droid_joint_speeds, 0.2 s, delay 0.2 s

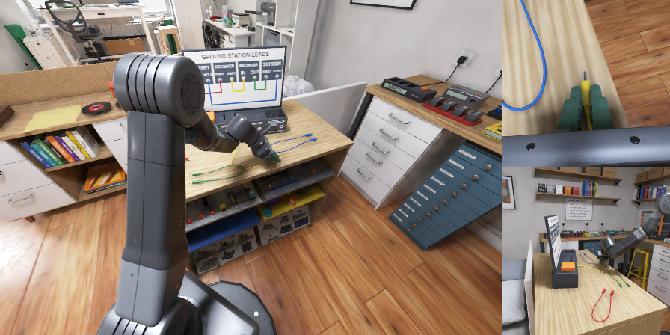R joints 74 44 87 -57 45 105, 69 -627 18, -49 -44 -75, -67 74 0, 10. Torso joints 356. Base. Head -60 45. Camera -129 -73 540, 36 -61 -71, -87 -50 0

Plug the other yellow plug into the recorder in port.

[-0.02, -0.19, 0.14, -0.06, -0.32, -0.40, 1.00, 0.000, 0.000, 0.000, 0.00, 0.00, 0.00]
